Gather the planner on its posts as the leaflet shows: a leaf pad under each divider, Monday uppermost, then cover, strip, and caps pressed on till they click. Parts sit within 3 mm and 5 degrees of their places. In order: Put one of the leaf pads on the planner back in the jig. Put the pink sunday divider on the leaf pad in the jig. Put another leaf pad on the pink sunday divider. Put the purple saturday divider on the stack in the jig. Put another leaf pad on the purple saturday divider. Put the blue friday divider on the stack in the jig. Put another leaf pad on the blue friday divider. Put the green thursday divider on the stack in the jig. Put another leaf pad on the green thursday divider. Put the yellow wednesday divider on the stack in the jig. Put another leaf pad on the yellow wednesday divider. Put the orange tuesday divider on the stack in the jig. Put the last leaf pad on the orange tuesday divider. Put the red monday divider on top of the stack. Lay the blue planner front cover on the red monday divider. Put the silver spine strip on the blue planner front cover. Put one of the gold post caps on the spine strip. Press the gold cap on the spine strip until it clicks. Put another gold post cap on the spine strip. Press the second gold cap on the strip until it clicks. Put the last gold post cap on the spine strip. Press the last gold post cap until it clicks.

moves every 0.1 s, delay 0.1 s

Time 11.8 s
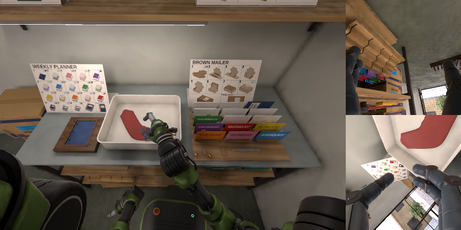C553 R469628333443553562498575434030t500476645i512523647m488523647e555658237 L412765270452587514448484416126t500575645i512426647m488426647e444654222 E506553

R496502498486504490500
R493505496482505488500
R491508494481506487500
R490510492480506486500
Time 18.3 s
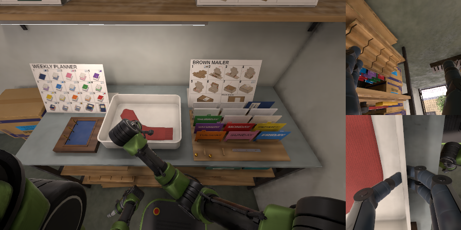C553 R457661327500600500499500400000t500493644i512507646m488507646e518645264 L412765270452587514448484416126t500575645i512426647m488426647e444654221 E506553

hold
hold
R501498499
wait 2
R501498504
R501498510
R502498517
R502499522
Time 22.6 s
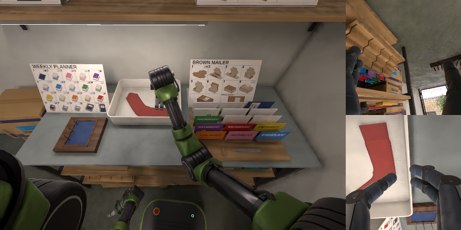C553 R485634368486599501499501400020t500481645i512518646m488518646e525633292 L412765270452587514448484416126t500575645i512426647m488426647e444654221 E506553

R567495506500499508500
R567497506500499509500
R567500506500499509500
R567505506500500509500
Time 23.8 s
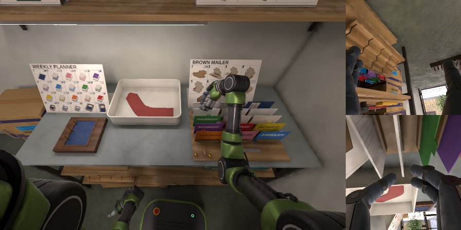C553 R540644375459591500501500400020t500481645i512518646m488518646e558643287 L411765270452587514448484416126t500575645i512426647m488426647e443654221 E506553

hold
hold
hold
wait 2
R499499499
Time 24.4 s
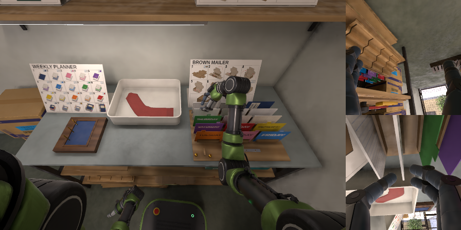C553 R541645375459591500501500400020t500481645i512518646m488518646e559643286 L411765270452587514448484416126t500575645i512426647m488426647e444654221 E506553

hold
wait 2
R499510500t500503500i500497500m500497500
R498519501500501500500i500496500m500496500
R498524501t500504500
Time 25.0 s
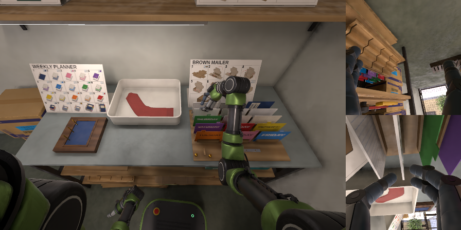C553 R541645375459591500501500400019t500481645i512518646m488518646e559643286 L411765270452587514448484416126t500575645i512426647m488426647e444654221 E506553

R499521501t500504500i500496500m500496500
R500514500i500496500m500496500
R500508499t500504500i500496500m500496500
Ri500496500m500496500
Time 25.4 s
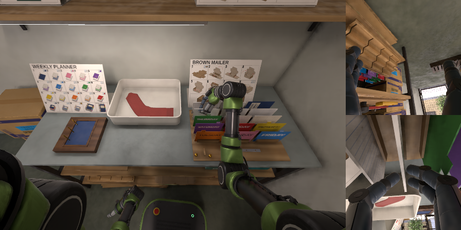C553 R540652375459591500500500400010t500486645i512513646m488513646e558645283 L411765270452587514448484416126t500575645i512426647m488426647e444654221 E506553

R500500499t500504500i500496500m500496500
R500490499t500504500i500496500m500496500
R500480499i500496500m500496500
R500466500499500501500t500499500i500499500m500499500
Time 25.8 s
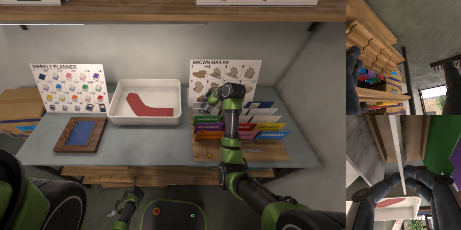C553 R540653375459591500500500400002t500490645i512509647m488509647e558645283 L411765270452587514448484416126t500575645i512426647m488426647e444654221 E506553

R498459500496499503500t500508496i500494497m500494497
R491456501492498507500t500517491i500487494m500488494
R482457502489497512500t500523487i500483491m500483491
R468458504488497517500m500484492
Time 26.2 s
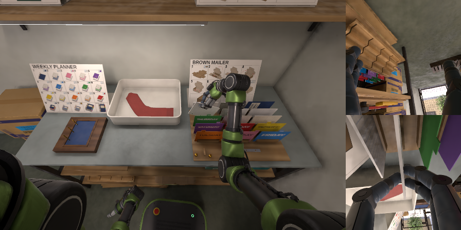C553 R539641376457590497500497400000t500491644i512507646m488507646e559641290 L411765270452587514448484416126t500575645i512426647m488426647e444654221 E506553

R457459504489498520500i500483491
R448461504492499521500t500520489
R443464504494501521500
R440467504496502520500
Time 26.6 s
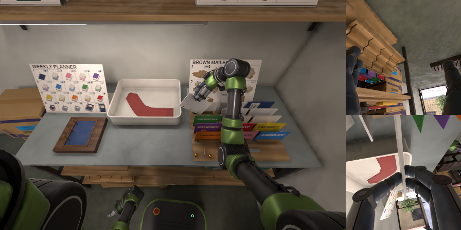C553 R526627377439578485505485401000t500492644i512507646m488507646e558633299 L411765270452587514448484416126t500575645i512426647m488426647e443654221 E506553

R438470504496503519500
R436474504496504517500
R435478503495505516500
R433484501493507514500
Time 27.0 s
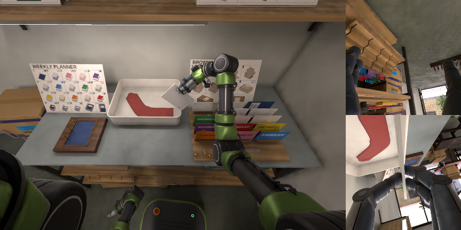C553 R505617378423562483506481402000t500492644i512507646m488507646e552631302 L411765270452587514448484416126t500575645i512426647m488426647e444654221 E506553

R432490499490509513500
R432498497487511510500
R433506495484513507500
R437514493482513504500
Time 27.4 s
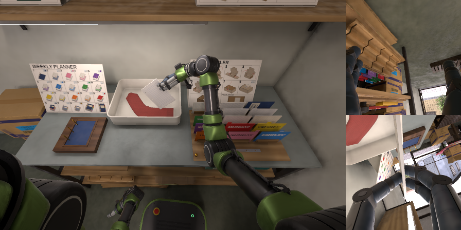C553 R482612379414548484501471404000t500492644i512507646m488507646e543630301 L411765270452587514448484416126t500575645i512426647m488426647e444654221 E506553

R440519491481514502500
R443521489480513501500
R444520487480514501500
R442519485480514503500
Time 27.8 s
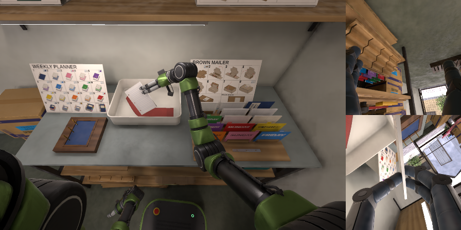C553 R461618377410541488489451414000t500492644i512507646m488507646e534631298 L412765270452587514448484416126t500575645i512426647m488426647e444654221 E506553

R440517482481514504500
R438517480481514505500
R438517479481514506500
R439518479482515507500
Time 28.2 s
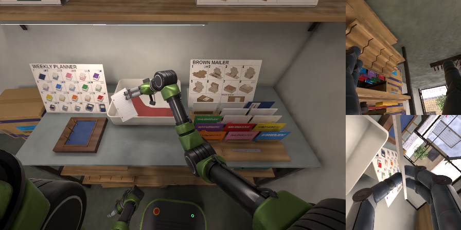C553 R441624372407536494479432430000t500492644i512507646m488507646e525631294 L412765270452587514448484416126t500575645i512426647m488426647e444654221 E506553

R440519479482515508500
R440520480482515508500
R439521480482514509500
R438521481483514510500m500483491
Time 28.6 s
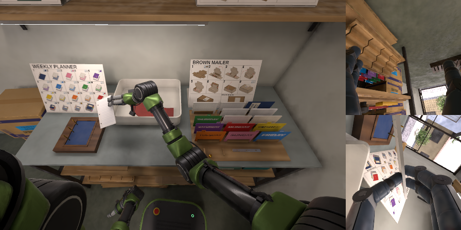C553 R420631365404527503475417451000t500492644i512507646m488507646e517631289 L412765270452587514448484416126t500575645i512426647m488426647e444654221 E506553

R439521481484514511500
R441522481484514512500
R444522482484514512500
R451522484485514512500
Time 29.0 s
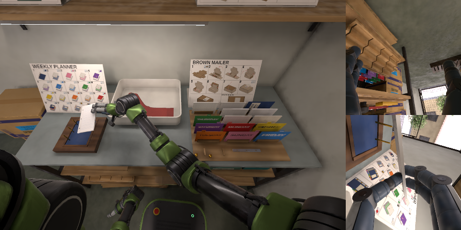C553 R399638360402517514480406472000t500492644i512507646m488507646e508628285 L412765270452587514448484416126t500575645i512426647m488426647e444654221 E506553

R459522487486513511500
R471520490488512510500
R481517493491509509500
R491511496494506506500
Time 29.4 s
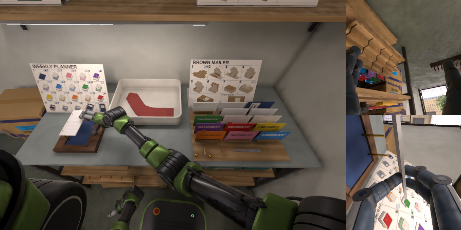C553 R383645355404508527490401491000t500492644i512507646m488507646e501624283 L412765270452587514448484416126t500575645i512426647m488426647e444654221 E506553

hold
hold
Rt500519490i500483491
hold
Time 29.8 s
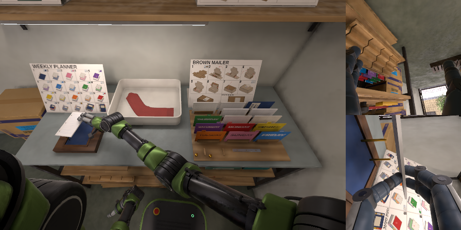C553 R381648355405504532494400496000t500492644i512507646m488507646e500624282 L412765270452587514448484416126t500575645i512426647m488426647e444654221 E506553

hold
hold
hold
R502498499
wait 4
R502499499 B500501500
R504499499 B500502500
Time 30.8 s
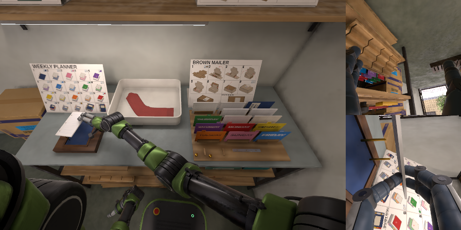C553 R381648355405504532494400496000t500492644i512507646m488507646e500624282 L412765270452587514448484416126t500575645i512426647m488426647e444654221 E506553

R505499499 B500504500
R507499499 B500506500
R509499499 B499507500
R510499499 B499508500
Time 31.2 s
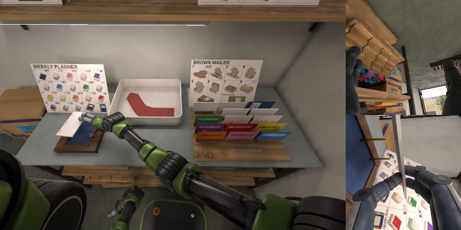C553 R382648355405504532494400496000t500492644i512507646m488507646e500625282 L411765270452587514448484416126t500575645i512426647m488426647e443654221 E506553

R513499498 B499510500
R514498498 B500512500
R516500498 B499513500
R516499499 B499513500
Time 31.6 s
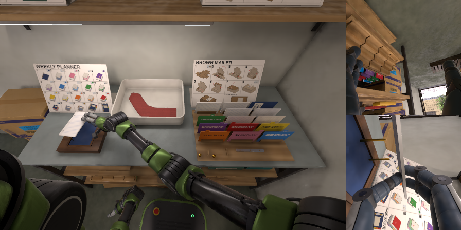C553 R383651358405504532494400496000t500492644i512507646m488507646e500632284 L408768273452587514448484416126t500575645i512426647m488426647e440657225 E506553

R518498499 B499514500
R520498498 B499515500
R521499499 B499516500
R521500498 B499517500
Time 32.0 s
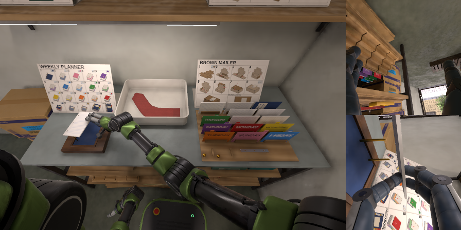C552 R396647358405504532494400496000t500492644i512507646m488507646e512631281 L415764273452587514447484416126t500575645i512426647m488426647e447653224 E506553

R521499498 B499517500
R522499499 B499517500
R522498498 B499517500
R522498498 B499518500
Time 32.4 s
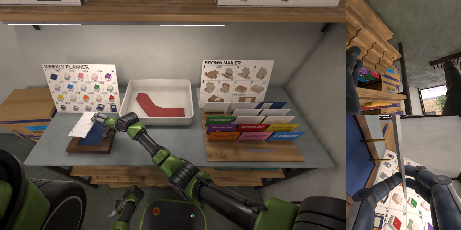C553 R397650356405505532494400497000t500492644i512507646m488507646e512638278 L410767271452587513448484416126t500575645i512426647m488426647e443655223 E506553

R521499498 B499517500
R521499499 B499517500
R521500499 B499516500
R520499498 B499515500
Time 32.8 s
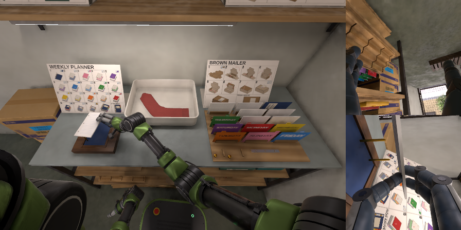C553 R407650353405505531494400496000t500492644i512507646m488507646e520642275 L414767269452587513449484416126t500575645i512426647m488426647e447656221 E506553

R519499498 B499514500
R518498498 B499514500
R516499499 B499513500
R514499498 B499511500
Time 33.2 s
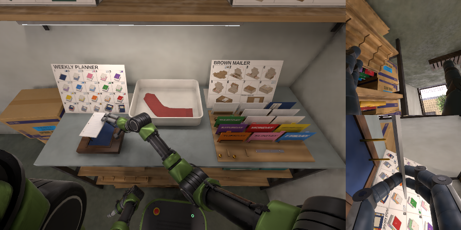C553 R414650357405504532494400496000t500492644i512507646m488507646e523645276 L413767273452587514448484416126t500575645i512426647m488426647e446656225 E506553

R513499499 B499510500
R513498499 B500508500
R510499499 B500507500
R508499499 B500505500
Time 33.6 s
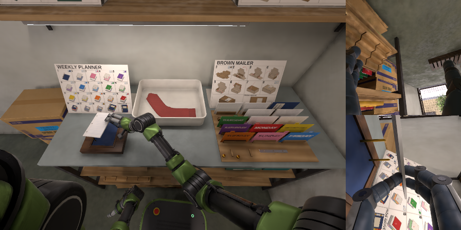C552 R415647356405504532494400496000t500492644i512507646m488507646e523644274 L410764273452587514448484416126t500575645i512426647m488426647e443653224 E506553

R506499499 B499504500
hold
Rt500518491i500482491m500482491
hold
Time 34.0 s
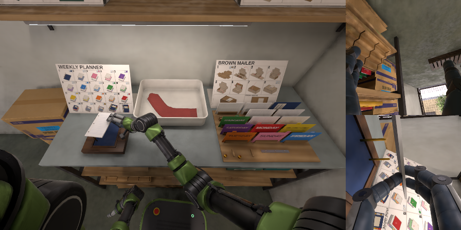C553 R419649355405504532494400496000t500492644i512507646m488507646e526646273 L412766272452587514448484416126t500575645i512426647m488426647e444655223 E506553

hold
hold
hold
hold
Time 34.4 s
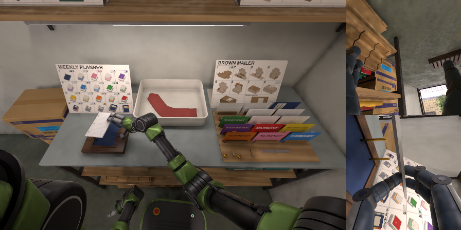C553 R419649356405504532494400496000t500492644i512507646m488507646e525646273 L412766272452587514448484416126t500575645i512426647m488426647e444655223 E506553

R502504501499493501500
R503508503497486502500
R503512505496484502500
R503512504497486502500
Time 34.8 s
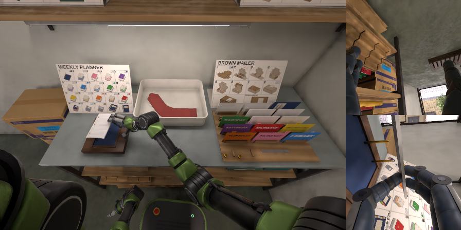C553 R419651356403504523495400498000t500492644i512507646m488507646e525645275 L412766272452587514448484416126t500575645i512426647m488426647e444655223 E506553

R502512502
R502512500
R501513499500498500500
R501514499500499499500
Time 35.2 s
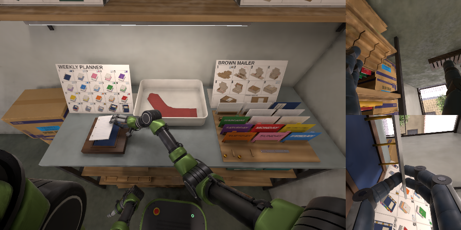C553 R419655357401503514497400499000t500492644i512507646m488507646e525643279 L412766272452587514448484416126t500575645i512426647m488426647e444655223 E506553

R501513499500500495500
R500508499500500492500
R500504499500500492500
hold
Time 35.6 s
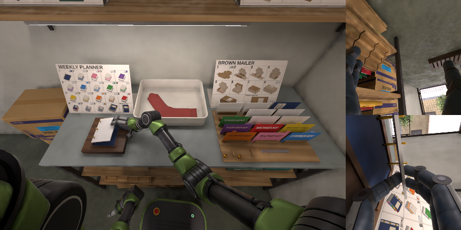C553 R419660357401509513491400499000t500492644i512507646m488507646e524643280 L412766272452587514448484416126t500575645i512426647m488426647e444655223 E506553

hold
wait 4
R501500498
hold
hold
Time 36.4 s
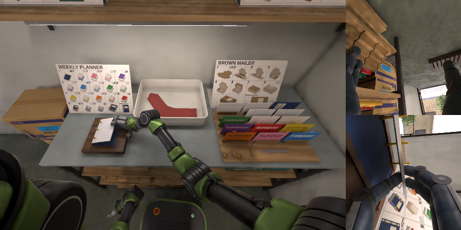C553 R419660357402511513488401500000t500492644i512507646m488507646e524642280 L412766272452587514448484416126t500575645i512426647m488426647e444655223 E506553

R500499499
hold
hold
R501499499
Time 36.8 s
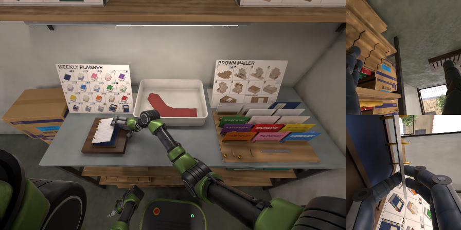C553 R419660357402511513488401500000t500492644i512507646m488507646e524642280 L412766272452587514448484416126t500575645i512426647m488426647e444655223 E506553

R502498499t500509496i500491496m500490496
R503496499t500499500i500499500m500499500
R509494499t500499500i500501500m500501500
R517492499t500498500i500503500m500503500
R528490498497504503500t500497499i500504499m500504499
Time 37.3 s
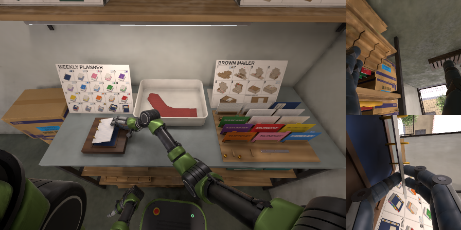C553 R420660357402512513488401500001t500489645i512507646m488508646e524642280 L412766272452587514448484416126t500575645i512426647m488426647e444655223 E506553

R538487497492511508500t500493500i500509500m500509500
R547487496487517513500t500493501
R554486496484521516500i500507501
R558488495483523518500
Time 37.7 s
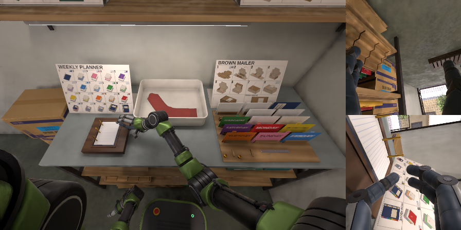C553 R431656356403506522495400508015t500483645i512515646m488516646e531648274 L412766272452587514448484416126t500575645i512426647m488426647e444655223 E506553

R561490495482524518500
R561492495482524519500t500499500m500501500
R561492496481524518500
R561493497481524518500
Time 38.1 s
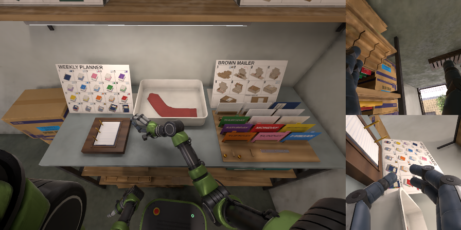C553 R450652356412495547520405526020t500481645i512518646m488518646e543655260 L412766272452587514448484416126t500575645i512426647m488426647e444655223 E506553

R560493497481524518500
R560493497482524518500
R559493497482524517500
R559493498482524517500
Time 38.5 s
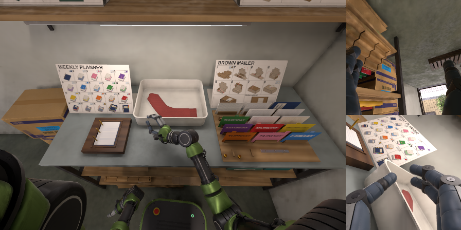C553 R471650356430492571547420537020t500481645i512518646m488518646e552658245 L411766272452587514448484416126t500575645i512426647m488426647e444655223 E506553

R559494498481525517500
R559493499481525517500
R560493498481525517500
R560492498482525517500
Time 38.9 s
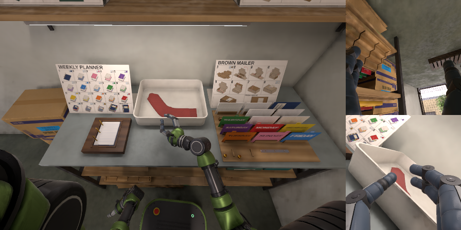C553 R492648356454499589571439536020t500481645i512518646m488518646e557659233 L411766272452587514448484416126t500575645i512426647m488426647e443655223 E506553

R561492498482525517500
R561491498482525517500
R561492498482525517500
R561492498482525517500
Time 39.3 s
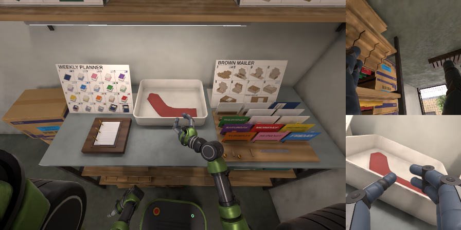C553 R513646356480513597589462524020t500481645i512518646m488518646e558658225 L411766272452587514448484416126t500575645i512426647m488426647e443655223 E506553

R561493497483525517500
R561493495483525518500
R561494494483526518500
R561494493483526518500
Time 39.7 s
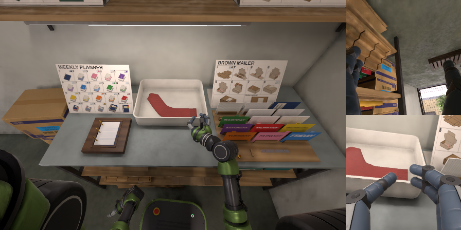C553 R534644355503531595599484502020t500481645i512518646m488518646e556657223 L411766272452587514448484416126t500575645i512426647m488426647e443655223 E506553

R561495492484526518500
R561497490484526518500
R561497489484526518500
R561498488484526518500
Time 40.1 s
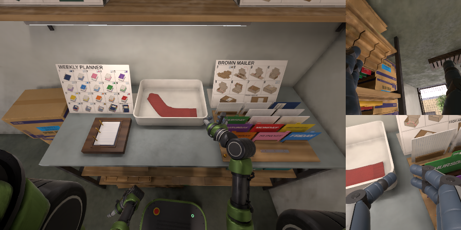C553 R555643352520551584597503475021t500481645i512518647m488518646e554658226 L411766272452587514448484416126t500575645i512426647m488426647e443655223 E506553

R562498487484526518500
R562498487484526518500
R563497487484526517500
R564497487483526517500
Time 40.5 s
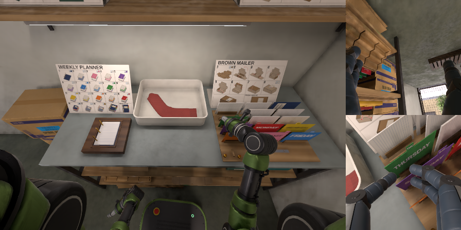C553 R575643347529570565583516446021t500481645i512518647m488518646e554659236 L411766272452587514448484416126t500575645i512426647m488426647e443655223 E506553

R565496487483526517500
R565495488482526517500
R565495489482526517500
R563496490483526517500
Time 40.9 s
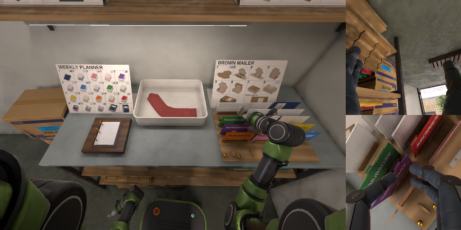C553 R597643342528587541559518421021t500481645i512518647m488518646e562657251 L411766272452587514448484416126t500575645i512426647m488426647e443655223 E506553

R559497491484526517500
R552500492485526517500
R544503494486526517500
R533507495488525516500
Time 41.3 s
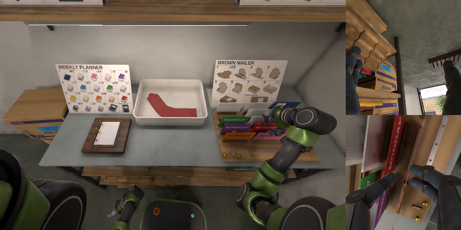C553 R617642339518597516530510405021t500481645i512518647m488518646e576652265 L411766272452587514448484416126t500575645i512426647m488426647e443655223 E506553

R522509497490522514500
R512509497493516510500
R505505499497509506500
R501502499499504502500
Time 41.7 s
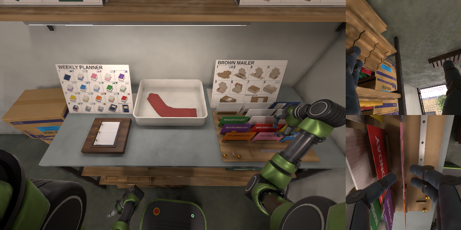C553 R625645337502600501503501400021t500481645i512518647m488518646e583648271 L411766272452587514448484416126t500575645i512426647m488426647e443655223 E506553

hold
hold
hold
R500499499
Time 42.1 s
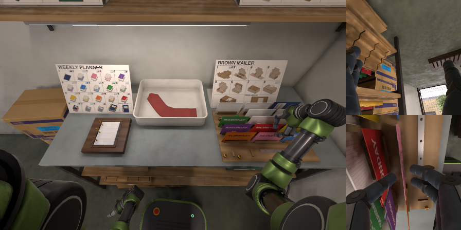C553 R626646337500600500499500400021t500481645i512518647m488518646e584648271 L411766272452587514448484416126t500575645i512426647m488426647e443655223 E506553

R500500499t500503500i500496500m500496500
R500507500t500504500i500495500m500495500
R500515502499500500500t500504500i500495500
R499519502t500504500i500495500m500495500
R499517501t500504500i500495500m500495500
